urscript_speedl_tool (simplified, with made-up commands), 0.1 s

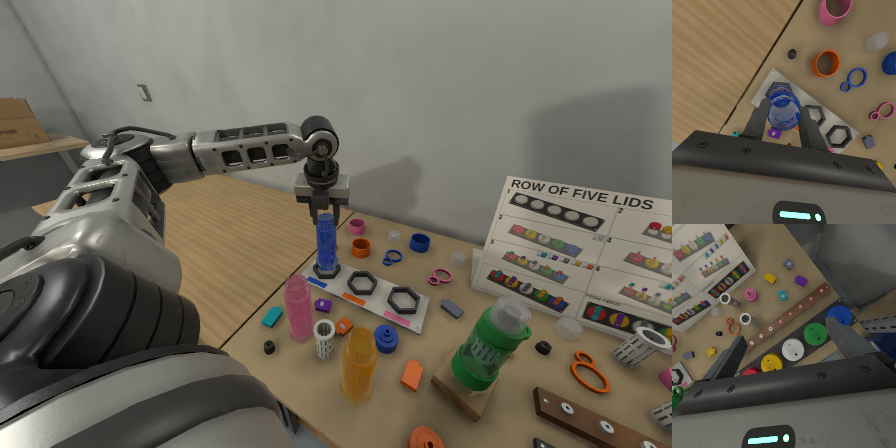R 551 165 -40, 41 87 29, 59 0 -81, 110. L -25 293 463, 3 97 26, 99 0 -12, 40. Base. Head 44 33. Camera 1274, 0 55 83, 100 0 0

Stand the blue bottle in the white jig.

right: speedl(in_tool([0.000, 0.000, 0.000, 0.00, 0.00, 0.00]), a=5)
right: rq_move(0)
left: speedl(in_tool([-0.012, -0.002, 0.045, 0.00, 0.00, 0.00]), a=5)
left: rq_move(186)
set_base([0.000, 0.000, 0.00])
set_head([0.00, 0.00])
